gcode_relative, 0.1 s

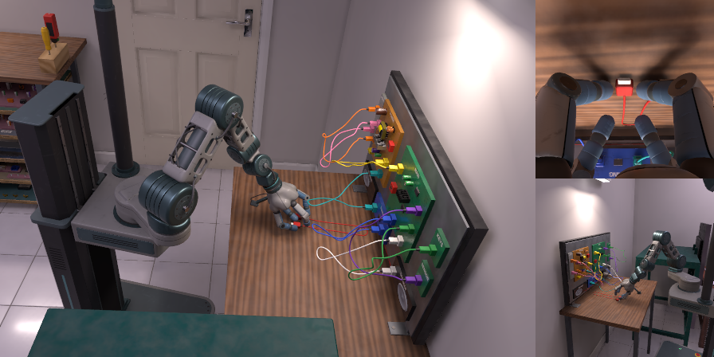R 530 188 32, 61 6 -79, 48 76 43, 45, tips 0 -32 157, 32 0 157, 0 32 157, -32 0 157. Base. Camera 528 -918 1068, -9 78 -62, 98 18 9

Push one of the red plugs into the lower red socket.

G91 G1 X0.1 Y0.1 Z-1.6 A0.0 B0.0 C0.0 S36.6
M100 (thumb) 0.0 2.1 0.0
M100 (index) -2.7 0.0 -0.1
M100 (middle) 0.0 -2.7 -0.1
M100 (ring) 2.7 0.0 -0.1
